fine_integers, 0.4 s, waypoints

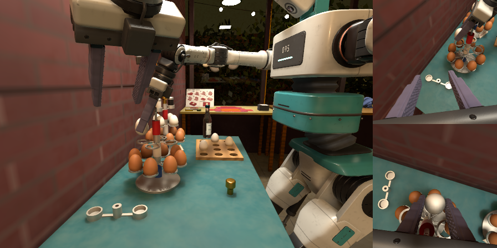R 635 66 197, 42 1 -91, 4 -100 1, 43. L 608 347 316, 38 -60 -71, -84 -54 0, 59. Base. Camera 483 698 339, 1 -98 -21, -100 0 -1
63470,6595,19712,-30632,-655,-6790,4321,60776,34732,31636,22841,-12504,9417,5929,0,0,0

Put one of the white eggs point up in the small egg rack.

63270,6594,18512,-30597,-716,-6838,4037,60841,34722,31657,22771,-12613,9404,5929,63,51,5
